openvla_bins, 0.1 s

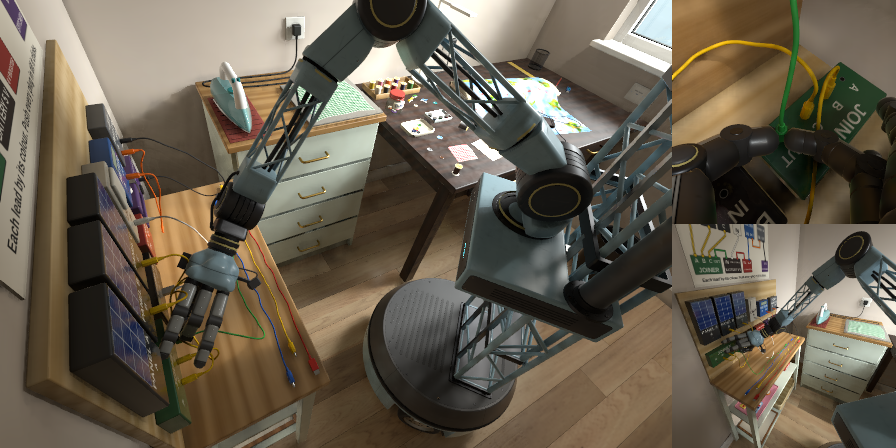R -295 219 641, -34 92 -18, 41 -2 -91, 4, tips 0 -17 159, 30 96 176, 0 10 161, -30 96 176. Base. Camera 1519, 10 -66 -75

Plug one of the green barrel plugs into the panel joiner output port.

128 129 129 128 128 128 17 128 123 130 128 131 126 128 136 131 128 131 125 128 128 128
